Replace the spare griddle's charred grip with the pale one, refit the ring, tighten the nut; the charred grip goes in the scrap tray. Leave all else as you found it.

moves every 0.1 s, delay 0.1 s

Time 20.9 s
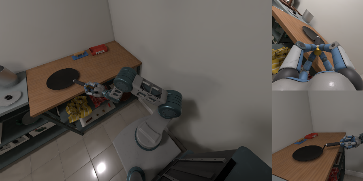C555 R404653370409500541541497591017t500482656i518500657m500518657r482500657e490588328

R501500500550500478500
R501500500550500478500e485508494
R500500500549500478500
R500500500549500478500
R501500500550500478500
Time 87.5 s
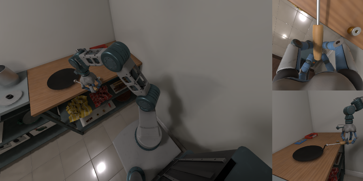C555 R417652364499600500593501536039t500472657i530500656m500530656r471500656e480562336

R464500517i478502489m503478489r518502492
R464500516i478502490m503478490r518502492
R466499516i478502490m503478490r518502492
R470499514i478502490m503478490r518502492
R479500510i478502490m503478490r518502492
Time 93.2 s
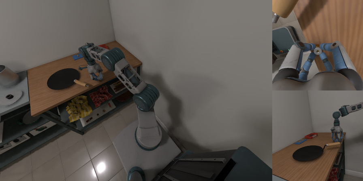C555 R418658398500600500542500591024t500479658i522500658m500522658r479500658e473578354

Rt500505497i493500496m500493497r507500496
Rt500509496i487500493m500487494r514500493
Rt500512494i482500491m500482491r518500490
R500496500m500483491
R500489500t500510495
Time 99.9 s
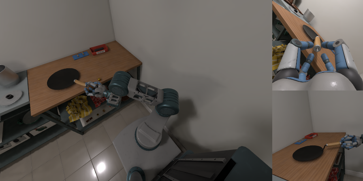C555 R408653369409501542542499591042t500469657i531500658m500530657r470500657e483591324

R512497501509508484500
R505495507511510479500
R504495509511511476500e491467490
R505494509511510474500
R504494508510509473500
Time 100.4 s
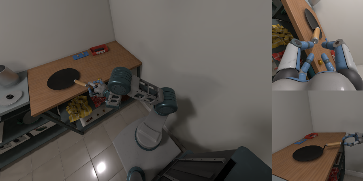C555 R414652371420521556550470581042t500469657i531500658m500530657r470500657e485580318

R504495509510506472500
R504496510509503471500
R503497511509499469500
R501497510508494468500
R501497510507489468500
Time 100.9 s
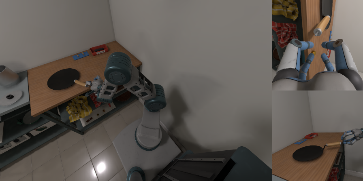C555 R417651376440546566528435570042t500469657i531500658m500530657r470500657e486563319

R500497511506486468500e519486513
R500498512505482469500
R500499512504480470500
R499499512503477472500
R499499512502476473500
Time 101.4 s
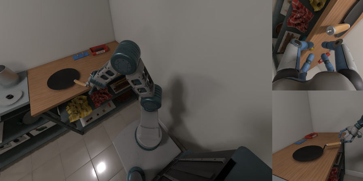C555 R417650382455569556468428562042t500469657i531500658m500530657r470500657e493556325

R500499512502475474500
R499499512501474474500
R499500512500473476500
R499500513499472477500
R500500512498470478500
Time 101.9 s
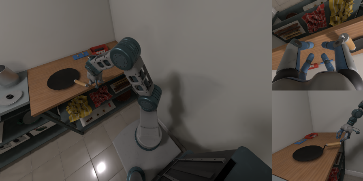C555 R417650387468586539417455532042t500469657i531500658m500530657r470500657e492556332

R499500512497470480500
R499500512496470481500
R499500513495469482500
R499500513494468484500
R500501512493468485500
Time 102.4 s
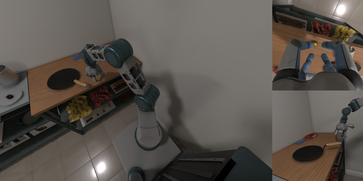C555 R417650393485597519402488482042t500469657i531500658m500530657r470500657e484561341

R500501511492470487500
R499501510492473489500
R499500508494479492500
R500501506495485495500
R500501503497491498500
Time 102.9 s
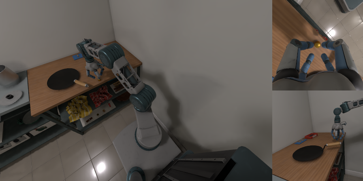C555 R418651398499600502421501439042t500469657i531500658m500530657r470500657e473570350

hold
hold
R500499500
hold
hold
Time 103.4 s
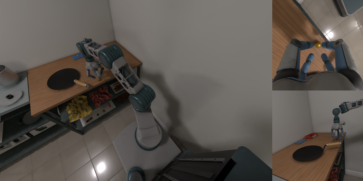C555 R418651398500600500424500435042t500469657i531500658m500530657r470500657e471572352

hold
hold
hold
hold
hold
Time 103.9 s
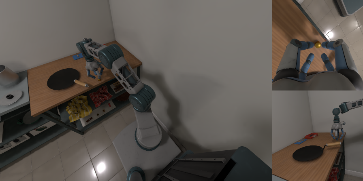C555 R418651398500600500424500435042t500469657i531500658m500530657r470500657e471572352

hold
hold
hold
R500506500t500501500i497500499m500498499r502500499
R500512500t500504498i492500497m500492497r508500497
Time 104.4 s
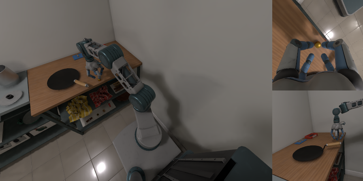C555 R417651398500600501424500435042t500469657i530500658m500530657r470500657e471572352

R500518500t500501500i497500499m500497499r503500499
R500521500t500504499i493500498m500493498r508500498
R501519499t500507498i489500496m500489496r511500496
R501515499t500500501i503500502m500503502r497500502
R500508500500500500500t500501500i500500501m500500501r500500501
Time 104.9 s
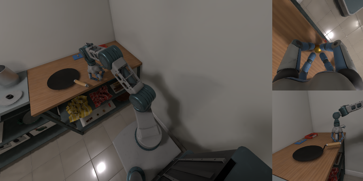C555 R418660398500600500424500435025t500476655i520500654m500520654r480500654e470575353

Rt500496502i509500504m500509504r491500504
Ri505500502m500505502
Ri504500501r496500501
Rm500501500
hold
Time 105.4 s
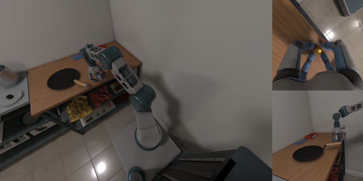C555 R418662398500600500424500435036t500472657i528500658m500528658r472500658e470575353

hold
hold
hold
hold
hold
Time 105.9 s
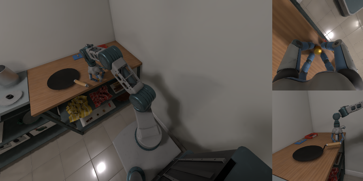C555 R418661398500600500424500435036t500472657i528500657m500528657r472500657e470575353

Rt500504500i495500500m500496500r505500500
hold
Rt500505500i495500500m500495500r505500500
Rt500505500i495500500m500495500r505500500
Rt500505500i495500500m500495500r505500500
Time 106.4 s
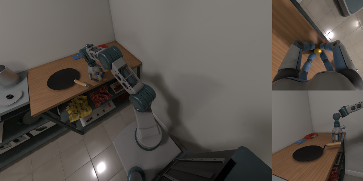C555 R418661398500600500424500435027t500477657i523500657m500523657r477500657e470575353

Rt500505500i495500500m500495500r505500500
Rt500501500i498500500m500499500r501500500
Rt500505497i491500495m500491495r509500495
Rt500510494i482500490m500483490r517500490
Rt500514492i477500487m500477487r523500487
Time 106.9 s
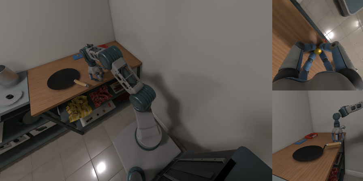C555 R418661398500600500424500435021t500480657i520500658m500521657r480500657e470575353

R500499500r521500488
R500493500m500479489
R500485499t500512494
R500480496504496503500r520500489e512489491
R500480492508491506500
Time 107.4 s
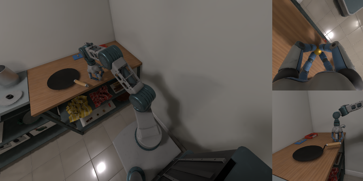C555 R418658398500600501424500435019t500482656i519500657m500519656r481500656e471574353

R502485487513487509500
R502493484516484510500
R502497483518483510500
R501498483519483509500
R501498483520484508500
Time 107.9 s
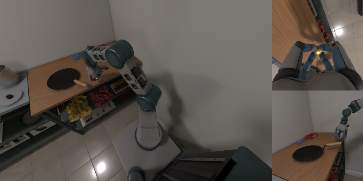C555 R417652392480595524443509418019t500482656i519500657m500519656r481500656e484563341

R501498483521484507500
R502498483522485506500
R501498483523486506500
R500499484523487505500
R501499484524487504500
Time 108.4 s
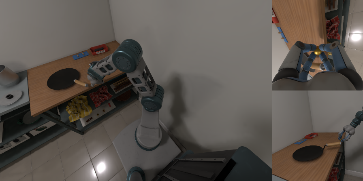C555 R417651384459576550464537414019t500482656i519500657m500519656r482500656e494557329

R500499484525487502500
R500499484525486501500
R499501486526484498500
R499501488528483495500e477519483
R497502489529481492500e477520486
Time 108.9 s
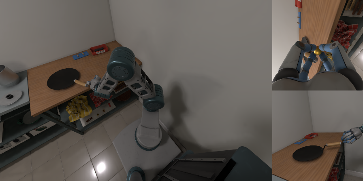C555 R417650376443549566485573433019t500482656i519500657m500519656r481500656e489559321

R497503491529480489500e478521490
R497504493529479487500
R497504494530480486500
R497504495531481486500
R496504495532482487500e489531499
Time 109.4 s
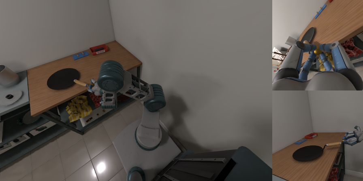C555 R415651372427529562522596481019t500482656i519500657m500519656r481500656e478570316

R496504495533483488500e502532502
R498503495534484489500e509531505
R497504495534485489500
R497503496535486490500e511528507
R497503496533488492500e515525507
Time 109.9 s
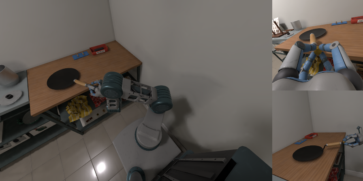C555 R413652368415513551539580546019t500482656i519500657m500519656r481500656e476585316

R499501497531491494500e512524507
R498502498523493496500
R498502499515495497500e504512504
R500500500507498499500
hold
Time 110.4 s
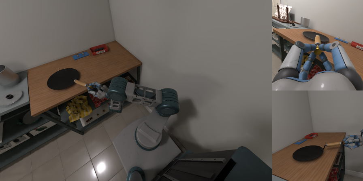C555 R412653367409501542537549579019t500482656i519500657m500519656r481500656e480597319

R500500500
hold
hold
hold
hold
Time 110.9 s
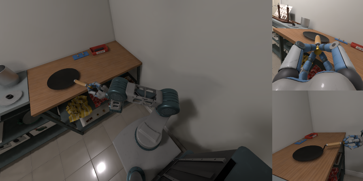C555 R412653367409500542537549579019t500482656i519500657m500519656r481500656e481597319

hold
hold
hold
hold
hold
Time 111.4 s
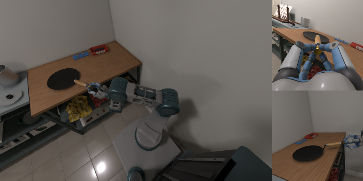C555 R412653367409500542537549579019t500482656i519500657m500519656r481500656e481597319

hold
Ri478501487
hold
hold
hold
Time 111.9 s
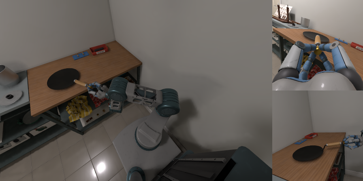C555 R412653367409500542537549579018t500482656i519500657m500519656r481500656e481597319

hold
hold
hold
R498499501501500500500
R496499502501500501500
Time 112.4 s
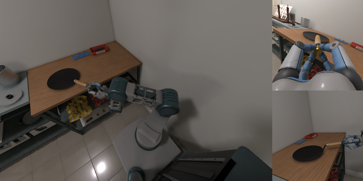C555 R412653367409500542537549579018t500482656i519500657m500519656r481500656e481597319

R495499503
R496500502
R496499502
R495500502t500511495i478501488r520501489
R495500502
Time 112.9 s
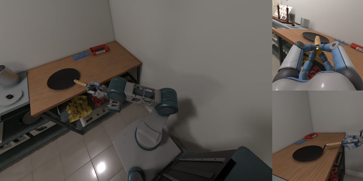C555 R409653368409499542536548580018t500482656i519500657m500519656r481500656e479598320

R500500500
hold
hold
hold
hold
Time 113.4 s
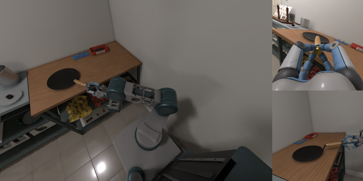C555 R409653368409499542536548580019t500481656i519500657m500519656r481500656e479598321

hold
hold
hold
hold
hold
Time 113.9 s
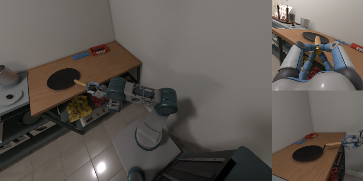C555 R409653368409499542536548580019t500481656i519500657m500519656r481500656e479598321

hold
hold
hold
hold
hold
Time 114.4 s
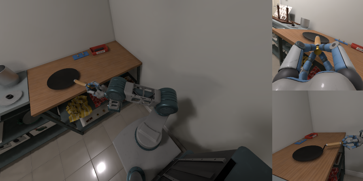C555 R409653368409499542536548580019t500481656i519500657m500519656r481500656e479598321

hold
hold
hold
hold
hold
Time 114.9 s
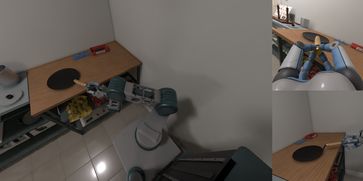C555 R409653368409499542536548580019t500481656i519500657m500519656r481500656e479598321

hold
R499499501
R497499502
R496499502
R500500500
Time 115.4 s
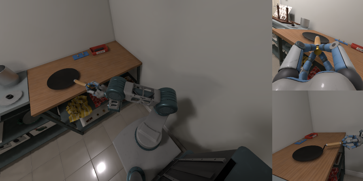C555 R408653368409499542536548580018t500481656i519500657m500519656r481500656e478597321

hold
hold
hold
hold
hold
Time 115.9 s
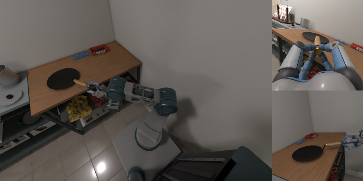C555 R409653368409499542536548580018t500481656i519500657m500519656r481500656e479597321

hold
hold
R500500500500499500500
R500501501
R498501501
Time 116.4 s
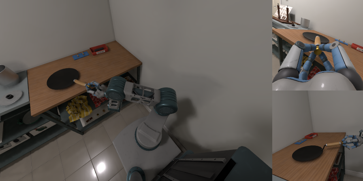C555 R409653368409499541536548580018t500481656i519500657m500519656r481500656e479597321

R496500501
R495500502
R496500502
R496500502
R497499502
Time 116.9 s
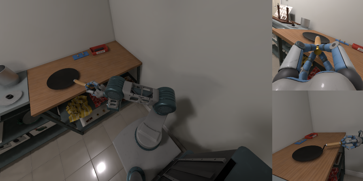C555 R407653369409499541536548580018t500481656i519500657m500519656r481500656e477598322

R497499502
R497500501
hold
R500499500
hold
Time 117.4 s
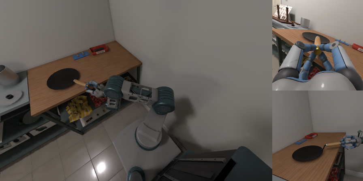C555 R406653370409499541536548580018t500481656i519500657m500519656r481500656e476598323

hold
hold
hold
hold
hold
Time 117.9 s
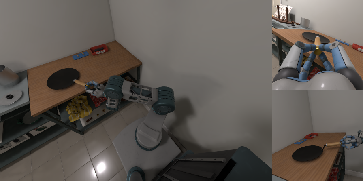C555 R406653370409499541536548580018t500481656i519500657m500519656r481500656e476597323

hold
hold
hold
hold
R500499500489500504500
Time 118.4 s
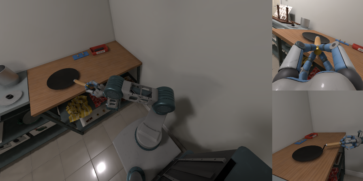C555 R406653370409499541536548580018t500481656i519500657m500519656r481500656e476597323

R500499500477500510500
R500499500465500516500
R500499500457500520500
R500499500452500522500
R500500500450500522500
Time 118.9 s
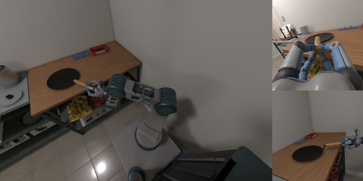C555 R406653370409499542518590541018t500482656i519500657m500519656r481500656e479595323

R500500500449500522500
R500500500449500523500
R500500500450500523500
R500500500450500522500
R500500500450500522500e516493507
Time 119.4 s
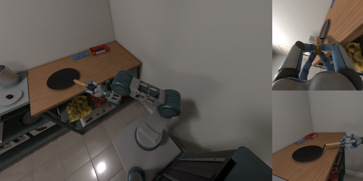C555 R406653370409499542477585453018t500481656i519500657m500519656r481500656e486591325

R500500500449500523500
R500500500449500523500
R500500499450499523500
R500500499450499523500
R500500499450499523500
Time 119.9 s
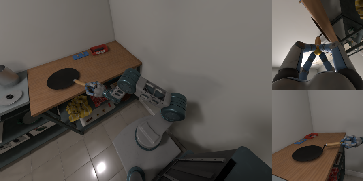C555 R406653370409500542458501409018t500481656i519500657m500519656r481500656e494590327

R500500499450500522500
R500500499450500522500
R500500499449500523500
R500500500449500523500
R500500500450500523500
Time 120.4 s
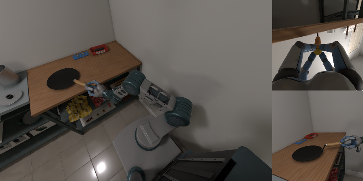C555 R406653370409501542477416452018t500481656i519500657m500519656r481500656e500592326

R500500500450500523500
R500499499449500524500
R500499499449500524500
R500499500450500523500
R500499500450500523500
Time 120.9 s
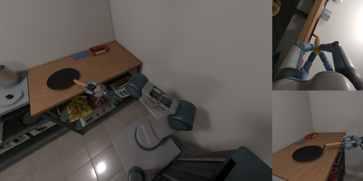C555 R406653370409501542517410539018t500481656i519500657m500519656r481500656e503595325

R500499500449500523500
R500499500449500524500
R500499500450500524500e489489511
R500499500450500523500e487487511
R499499501449500523500e494493504
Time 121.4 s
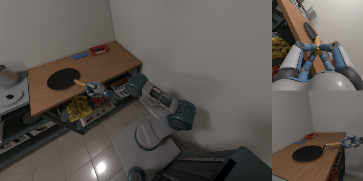C555 R405654369409500541540488591018t500481656i519500657m500519656r481500656e503596325

R500499500449501523500
R500499500449501524500
R500499500450500524500e497499501
R500499500451500523500
R500499501453500521500
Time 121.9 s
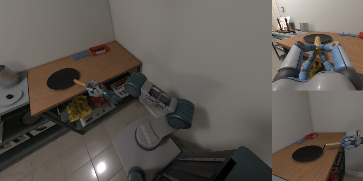C555 R405654370409499541526578557018t500482656i519500657m500519656r481500656e502595326

R500499500460500518500
R500499500470500514500
R501499500484500508500
hold
R500499500499500500500
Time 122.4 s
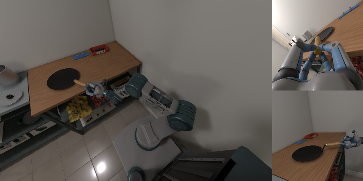C555 R405654370409499541503600508018t500482656i519500657m500519657r481500656e503596325

hold
hold
hold
hold
hold
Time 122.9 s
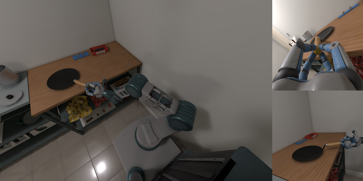C555 R405654370409500542504600508018t500482656i519500657m500519657r481500656e503596325

hold
hold
Ri478500487m499479488
hold
Rt500506497i486500493m499487493r513500494
